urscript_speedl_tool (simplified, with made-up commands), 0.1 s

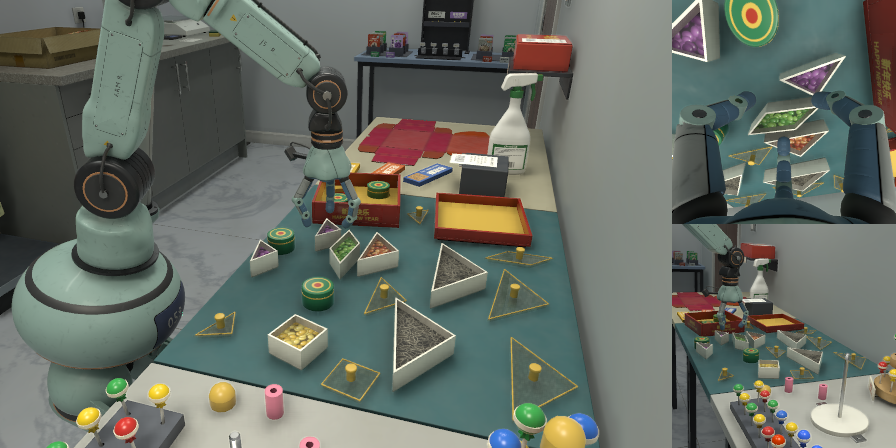R -16 447 946, 0 100 1, 90 -1 43, 71, tips 0 -44 147, 38 22 146, -38 21 146. Base. Camera 537, 0 44 90, 100 0 0

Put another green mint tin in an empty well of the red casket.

speedl(in_tool([-0.246, -0.131, 0.002, 0.03, 0.02, 0.34]), a=5)
rq_move(126)
set_thumb([0.000, 0.000, 0.000])
set_index([0.000, 0.000, 0.000])
set_middle([0.000, 0.000, 0.000])
set_base([0.000, 0.000, 0.00])
